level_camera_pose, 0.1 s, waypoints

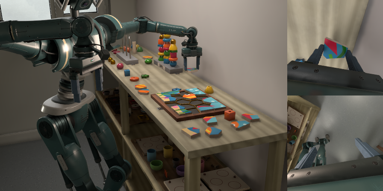R -184 337 999, 0 100 0, -44 0 -90, 110. L 268 509 1907, 1 100 -1, 98 -1 20, 63. Base. Camera 597, -1 33 94, 100 3 0
R454584500500600500456500410110 L567627727501600499598499520063 B500500500

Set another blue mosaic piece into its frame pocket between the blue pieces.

L564626703501600499600499493060
